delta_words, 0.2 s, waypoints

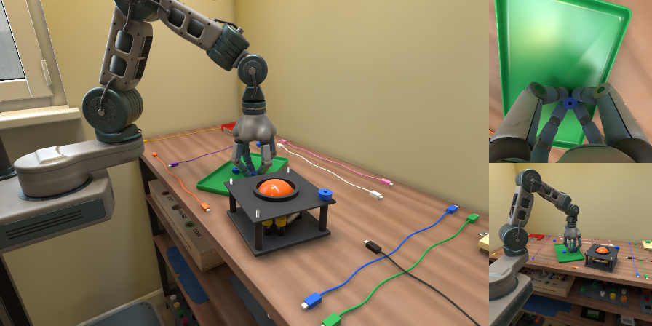R 18 323 717, 0 100 0, 49 0 -87, 19, tips 0 -18 157, 17 0 157, 0 20 157, -21 0 157. Base. Camera 345, -1 38 92, 100 3 0

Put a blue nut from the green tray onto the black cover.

R right 0 close 16t500510495i485500492m500485493r515500493
